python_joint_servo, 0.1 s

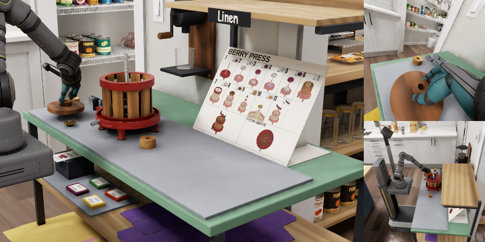R joints -74 25 -51 125 100 40 -74, 391 287 72, -24 40 -88, 86 50 0, 23, tips 13 14 104, 13 64 105, 5 37 60. Torso joints 493. Base. Camera -350 -1388 558, 57 77 -30, 80 -60 0
arm.servo_j([-1.295, 0.433, -0.890, 2.188, 1.751, 0.689, -1.294])
arm.gripper.move(0.023)
arm.move_thumb(0.013, 0.014, 0.104)
arm.move_index(0.013, 0.064, 0.105)
arm.move_middle(0.005, 0.037, 0.060)
torso.move(0.493)
base.move(0.000, 0.000, 0.000)

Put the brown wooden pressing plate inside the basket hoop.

arm.servo_j([-1.331, 0.238, -1.039, 2.154, 1.372, 0.698, -1.050])
arm.gripper.move(0.008)
arm.move_thumb(0.014, 0.024, 0.103)
arm.move_index(0.014, 0.054, 0.104)
arm.move_middle(0.005, 0.037, 0.057)
